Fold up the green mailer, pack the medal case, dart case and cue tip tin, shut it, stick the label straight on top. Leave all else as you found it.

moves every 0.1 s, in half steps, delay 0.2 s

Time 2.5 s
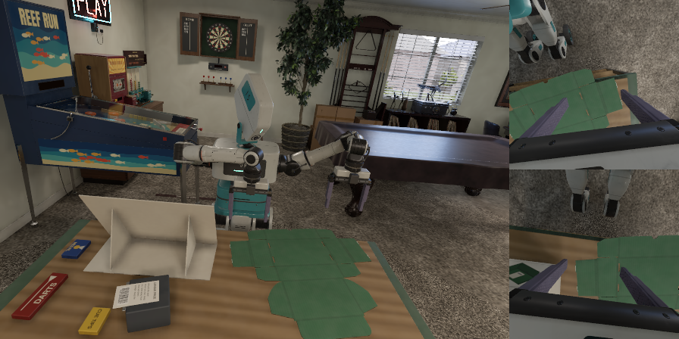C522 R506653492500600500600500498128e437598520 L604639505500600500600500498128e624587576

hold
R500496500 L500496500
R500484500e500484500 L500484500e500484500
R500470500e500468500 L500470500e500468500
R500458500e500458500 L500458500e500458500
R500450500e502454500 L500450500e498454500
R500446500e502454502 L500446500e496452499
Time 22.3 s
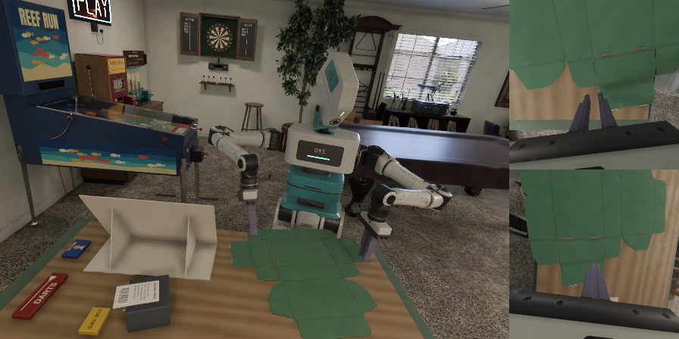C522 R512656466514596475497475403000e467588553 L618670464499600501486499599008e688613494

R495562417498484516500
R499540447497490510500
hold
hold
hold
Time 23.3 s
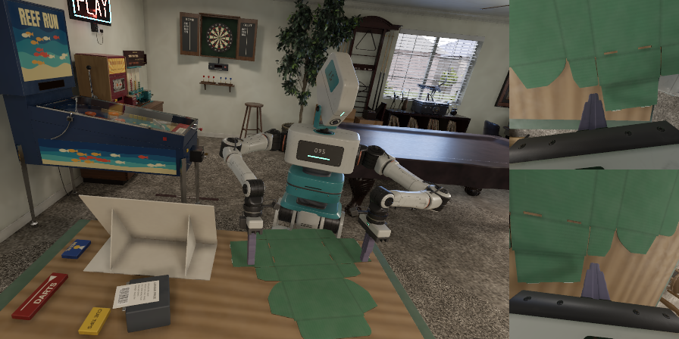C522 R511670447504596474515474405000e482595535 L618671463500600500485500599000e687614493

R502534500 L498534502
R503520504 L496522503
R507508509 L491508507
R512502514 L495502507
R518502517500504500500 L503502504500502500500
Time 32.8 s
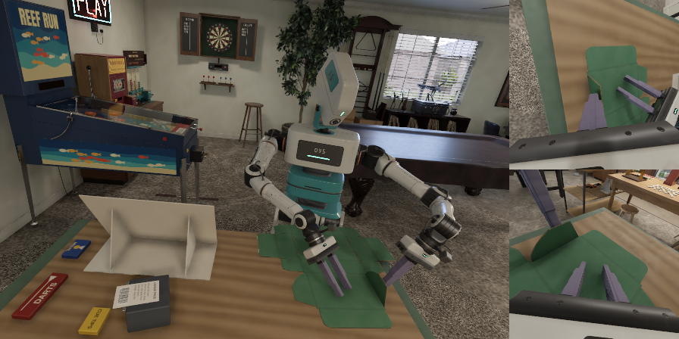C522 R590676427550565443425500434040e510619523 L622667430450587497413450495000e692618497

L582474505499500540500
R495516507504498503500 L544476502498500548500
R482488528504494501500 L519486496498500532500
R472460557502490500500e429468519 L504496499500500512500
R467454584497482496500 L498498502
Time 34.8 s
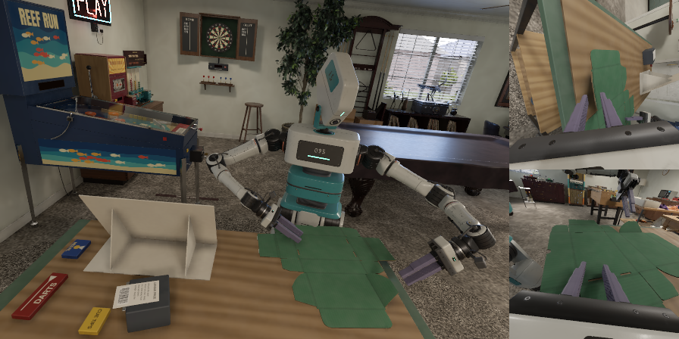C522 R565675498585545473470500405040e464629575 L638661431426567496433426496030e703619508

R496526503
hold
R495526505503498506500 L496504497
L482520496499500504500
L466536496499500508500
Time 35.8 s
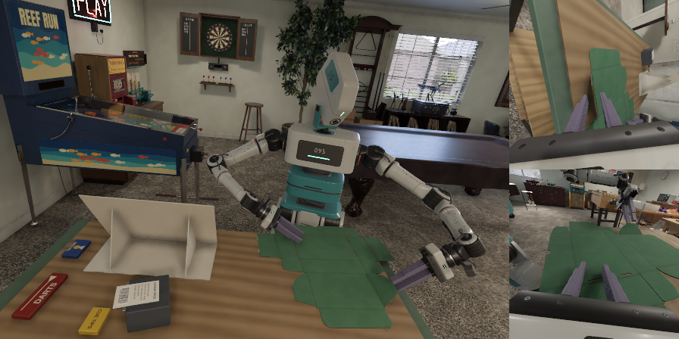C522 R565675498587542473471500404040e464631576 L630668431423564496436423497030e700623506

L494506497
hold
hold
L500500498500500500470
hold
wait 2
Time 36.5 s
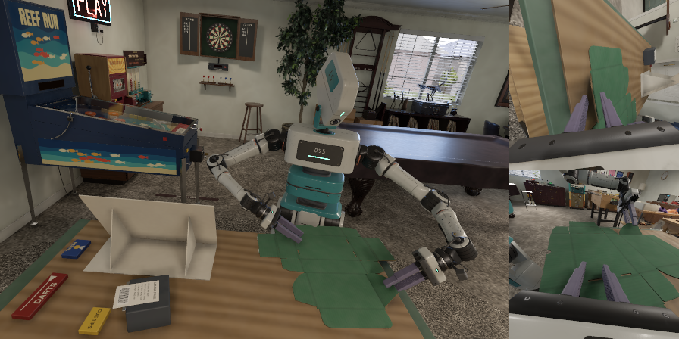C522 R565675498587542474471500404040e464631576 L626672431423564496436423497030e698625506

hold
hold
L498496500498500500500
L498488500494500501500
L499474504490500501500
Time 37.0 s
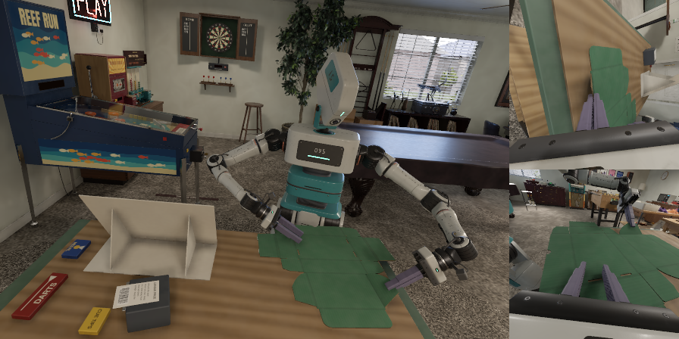C522 R565675498587542474471500404040e464631576 L627672431423564496436423497002e698625506

L499460508484500500500
L500444518471502508500
L502428531453508522500
L502426543445512531500
R497528506 L500438548447518531500
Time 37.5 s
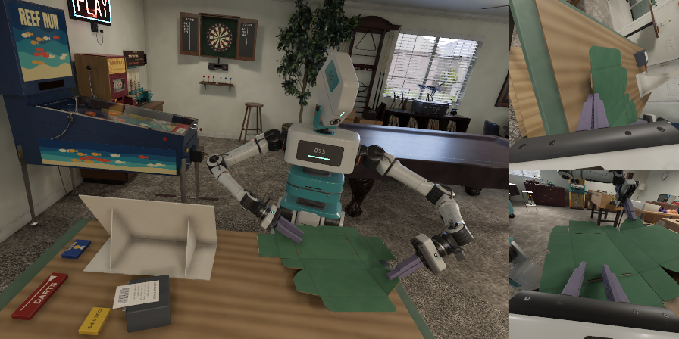C522 R565675498587542474471500404040e464631576 L627661433421559482438423514002e706621513

L495448550450522528500
L493454554452524526500
L494458562450530526500
L493460568446532525500
L493462582441540522500e503502508
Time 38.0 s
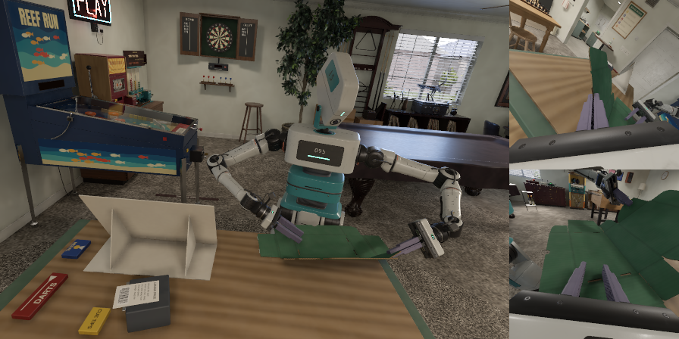C522 R565675498587542474471500404040e464631576 L628646445408526470461432562002e719607530

L493462598431548519500e499534508
L492474608425558514500e493570509
L490488608424564508500e482588498
L488504601427566500500e475574478
L487516597430564493500e475550473
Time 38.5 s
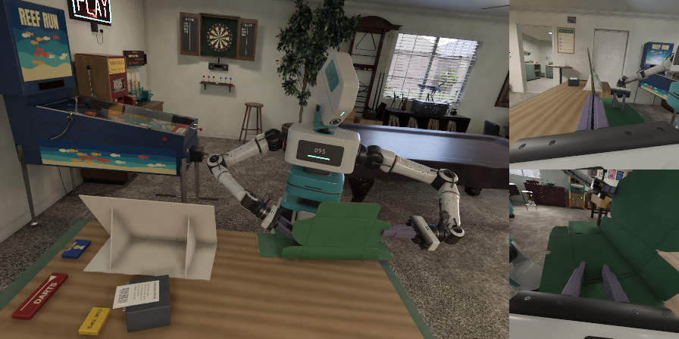C522 R565675498587543474471500404040e464631576 L627637467400500501501485599002e720610533

L484524589435558485500
L483532582440552478500
L485536571447544477500
L486538557455536476500
L488534543466526481500
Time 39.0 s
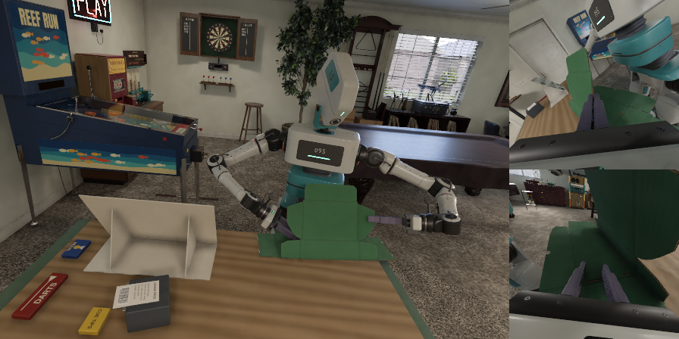C522 R565675498587543474471500404040e464631576 L624640490415529543552541575002e716619528

L492528527480516487500
L496522516491510493500
L497516508
hold
hold
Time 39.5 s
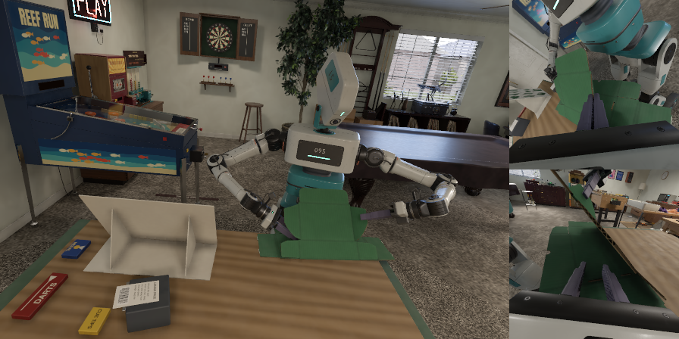C522 R565675498587543474471500404040e464631576 L622645498427552545568551553002e717613527

hold
hold
hold
hold
hold
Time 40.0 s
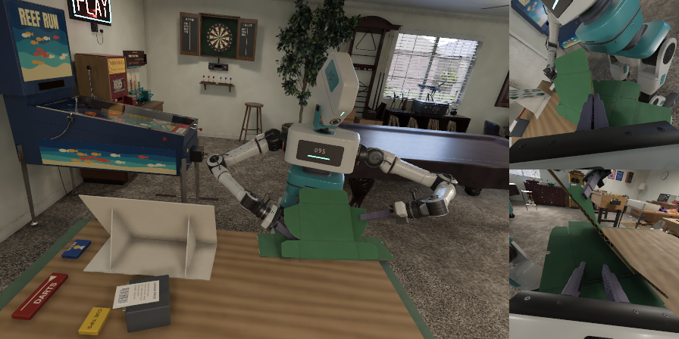C522 R565675498587543474471500404040e464631576 L622645498427552545568550553002e717614527

Le499500496
Le501480492
Le499480490
hold
Le497494492
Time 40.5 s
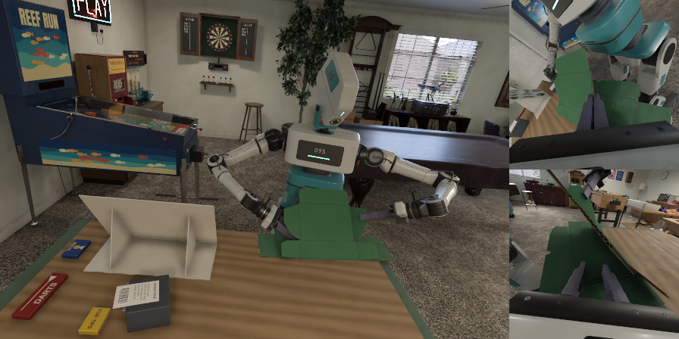C522 R565675498587543474471500404040e464631576 L622645498427551545568550553002e717610527

hold
Le497494492
hold
Le497496490
hold
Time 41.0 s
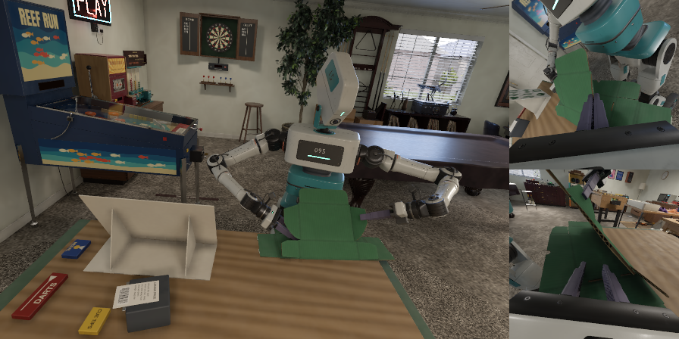C522 R565675498586543474471500404040e464631576 L622645498427551545568551553002e718605526

hold
Le497496494
R496526503503500506490 L498512500504502501528e499494490
L502502488513492508500
L506490473528476520500
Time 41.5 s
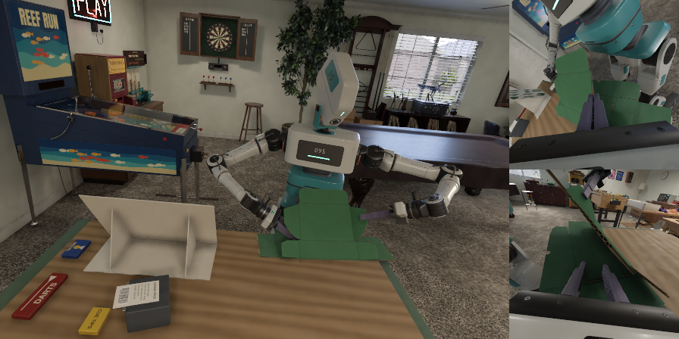C522 R565675498586543473471500404040e464631576 L622645498427551545568551553002e718602526

L508482459537468525500
L506480452541466524500
L507480448544466520500
R495524505 L509484445546468516500
R488494502503498510500 L510488443549470515500
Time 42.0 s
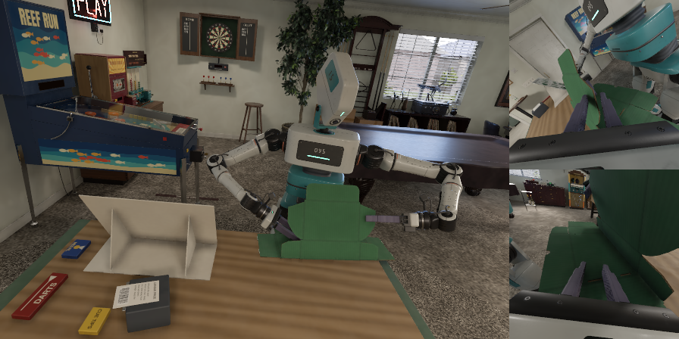C522 R565675498587542473471500404034e464631576 L624641490409523535542543580030e719601529

R478450499504498515500 L506490440549470511500
R465412489506498519500 L506494436550472507500
R450408485508496527500e481418475 L509496435550474505500
R442414478510494534500 L515502433552474503500
R441418476509494536500 L525508435552476501500
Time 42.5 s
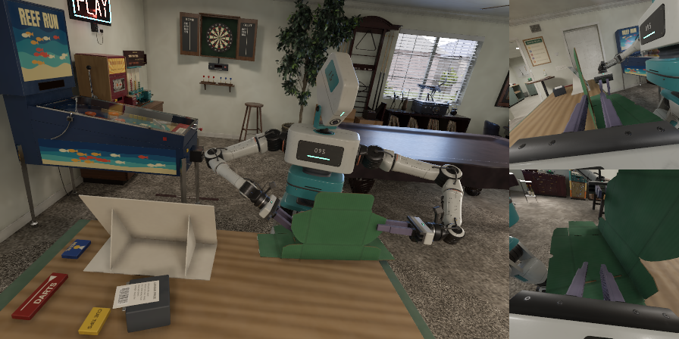C522 R559663497581553476472500404030e461622574 L626637473401502513513503599030e719603528

R458440484507496525500 L549512452543478492500
R483476494 L570514475533480480500
R498498502502500502500 L543510508515486466500
L487506537496492453500
L449506550487496446500
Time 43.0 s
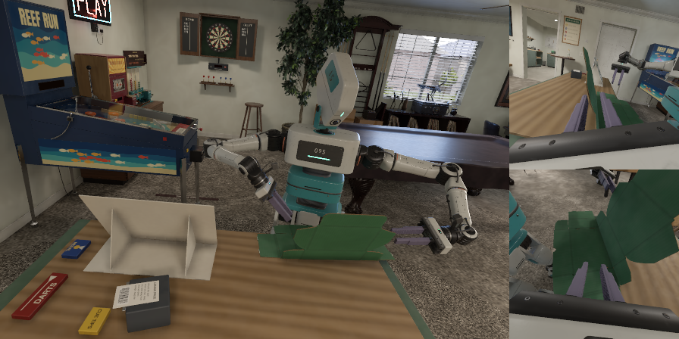C522 R548648493569570482475500403030e460607567 L638640461401510493490464593030e720601530

L437508550485500444500e507464539
L434512544483504443500
L432512537483506447500
L432514537484508451500
L433516533486508454500
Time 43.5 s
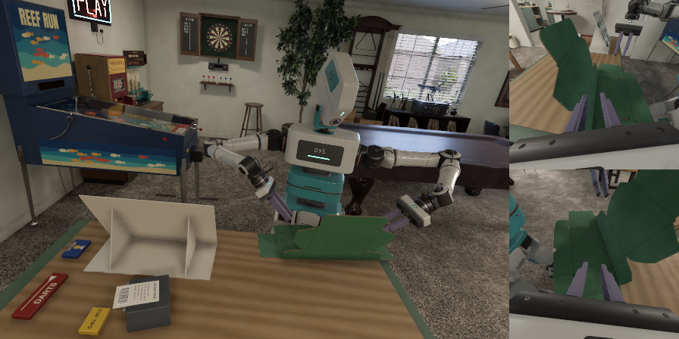C522 R548648493568571482475500403030e460607567 L623642474418556488477486596030e723590542

L436516528486508454500
L432516525486508456500e424602361
L428514529484512455500e387564346
L418514540484516453500e356512342
L413516551484520451500e324464351
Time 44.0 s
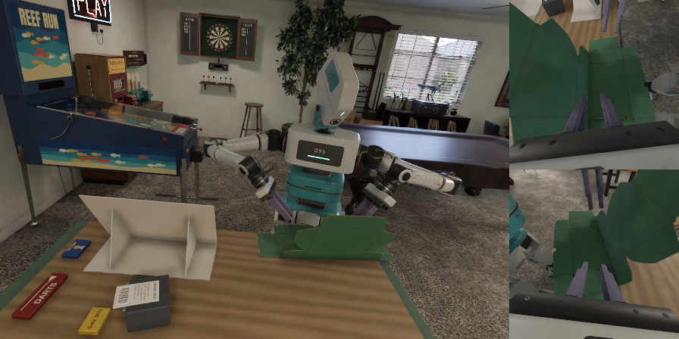C522 R549648493568571482475500403030e460607567 L604646483447584485485508598030e713608517

L413516561484522453500e306442381
L418512568485524458500e297450420
Re500500502 L421508580487524462500e302438455
L426506585488524468500e316414490
L452504558493516479500e384434505
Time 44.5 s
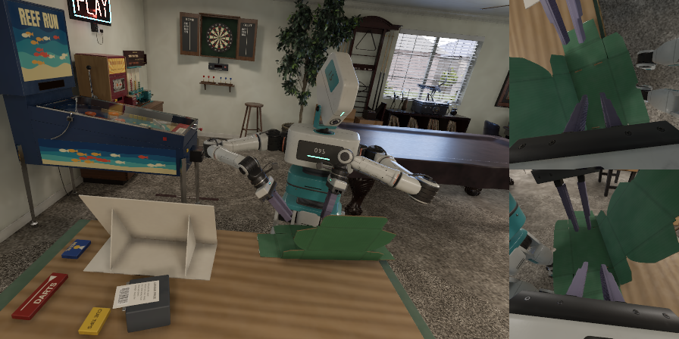C522 R548648493568571482475500403030e460607567 L581650499483596478512524596030e664601482

R500500500 L483502524e459472507
hold
hold
hold
hold
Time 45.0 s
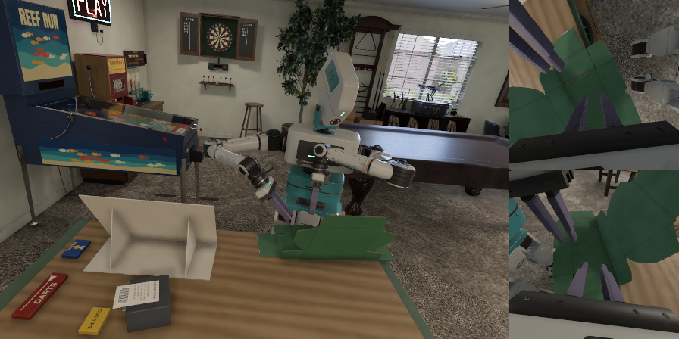C522 R549648493569571482475500403030e460607567 L573650508494596474523527594030e638588482

L500500502
L499500504
hold
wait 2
B499500503
B498500514
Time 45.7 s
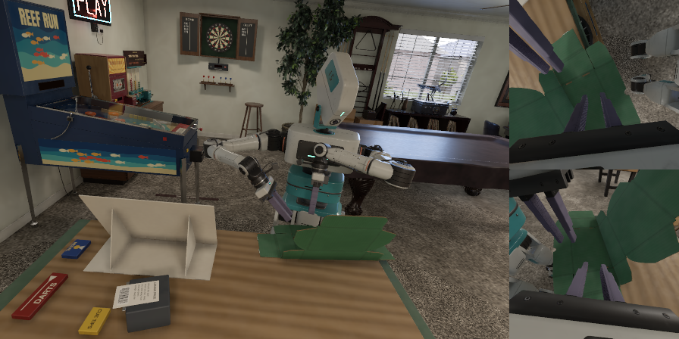C522 R548648493569571482475500403030e460607567 L573650509493596475524526594030e638588482

L500500500 B496500531
R502500498 B494500547
B493500558
R502500500500498500500 L502500500 B493499563
B493499561
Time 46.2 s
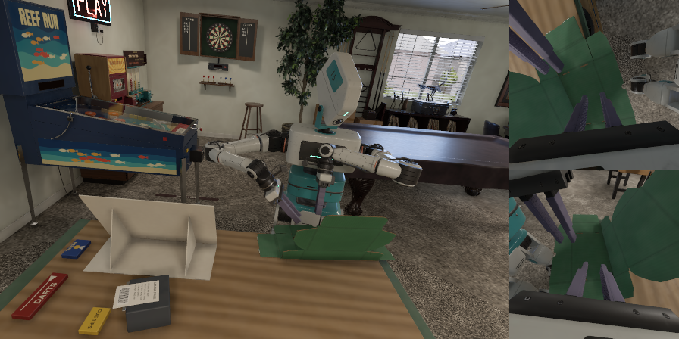C522 R562648490570571492488500401030e465607552 L584650509497597474511526596030e653588491

B493500554
B494500542
B497500525
L498500500
R496500499 L496500497
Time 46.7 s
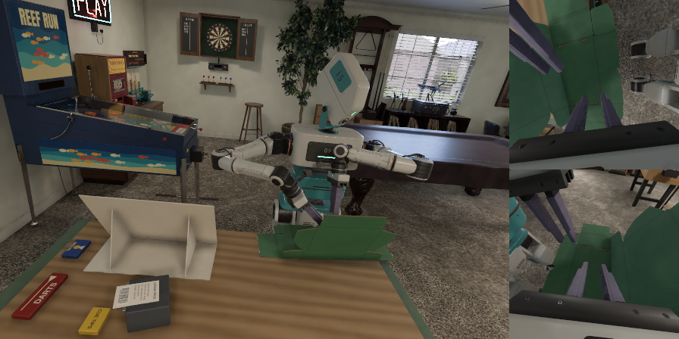C522 R581648489571571505507500400030e474607533 L599650512501596474494526596030e669588505

L498500500
hold
hold
hold
R505512495 L503524506500500500540
R508524489500502500500 L506550513500500500540
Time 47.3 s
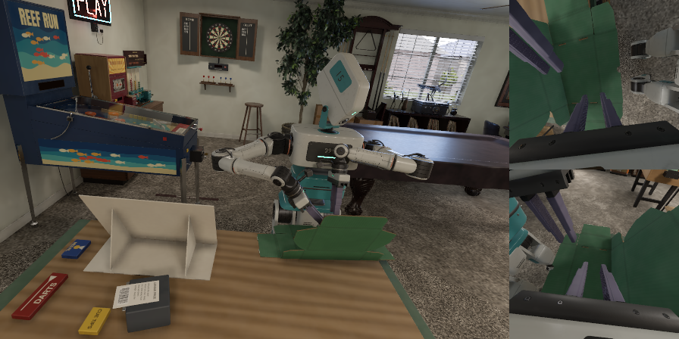C522 R581648489571571505507500400030e474607532 L599650512502597474494526596030e669588506

R510530487 L506558515500500500540
R510530487 L506556513500500500540
R510530487500502500500 L504554513502500500540
R510530489 L505552509502500500540
R510528487500502500500 L503546504500500500540
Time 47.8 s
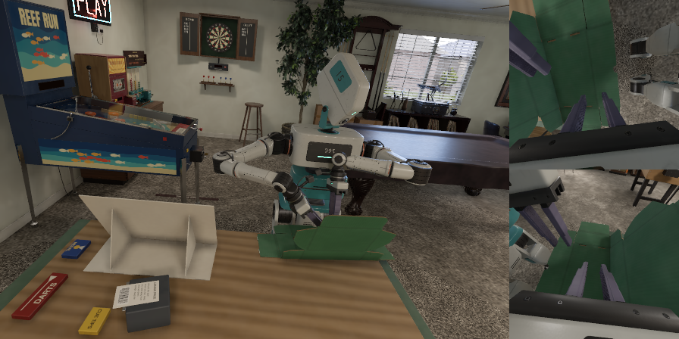C522 R583654487571570504506500400030e476610530 L600662515502596474494526596049e669595505

R508528487 L502540500500500500540
R510530489500502500500 L500536498500500500540
R510528487 L501534496500500500528
R510528487498502500500 L501524492
R508530487 L502514486
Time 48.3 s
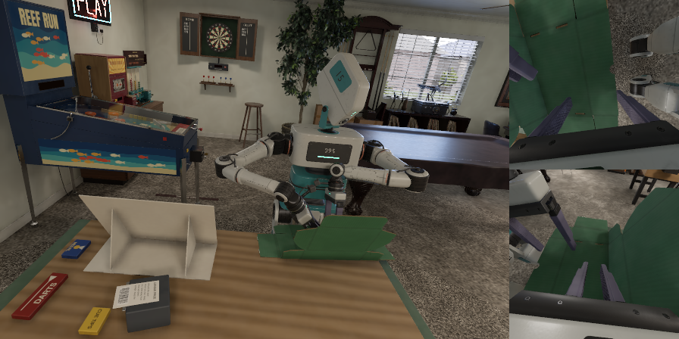C522 R585662483571570504505501400030e479614528 L601674516502597474494526596116e669602505

R508530487500502500500 L503506480500502500500
R508528487 L501500474
R507524493500502500500 L504498472500504502500
R502518498 L503500474500506502500
R500516500 L502500482
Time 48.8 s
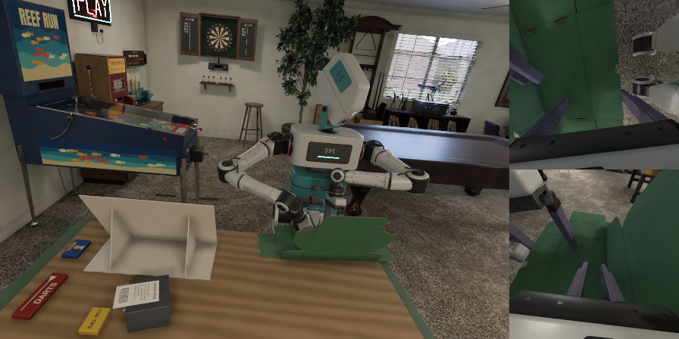C522 R588670480571570503503500400030e482618526 L602678512502597474495526596126e671603506

R498518500 L501500490
R500522500 L501500494
R500524502 L500500498
R500522502 L499500504
R500526502 L499500506
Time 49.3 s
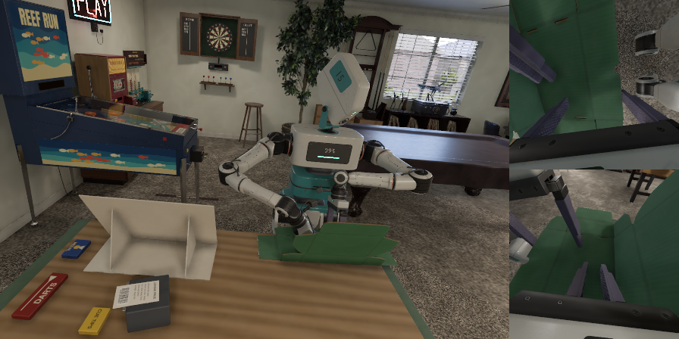C522 R588675479571570502503500400030e483620526 L602678507500597474497526597126e675603507

R498528502 L499500504
hold
hold
hold
hold
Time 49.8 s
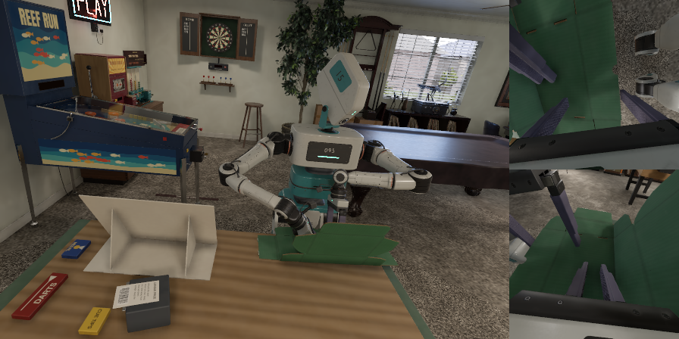C522 R589676479573569501502499400030e483621527 L602678508500597474497526597125e674603507

hold
L501502496
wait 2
L500500498
hold
L498502498498502500500
L491510495490500499500
L483516492482500498500
L481516487480500499500
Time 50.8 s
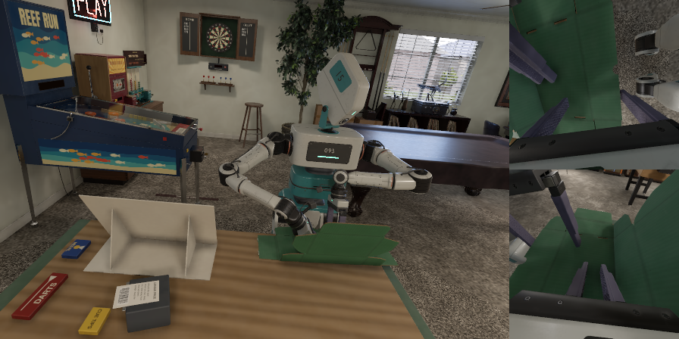C522 R589676479573568501502499400030e483621527 L602678508500596473497527596125e674603507

L486510486482500500500
L491500489
L497488490
L501472492
L501460494
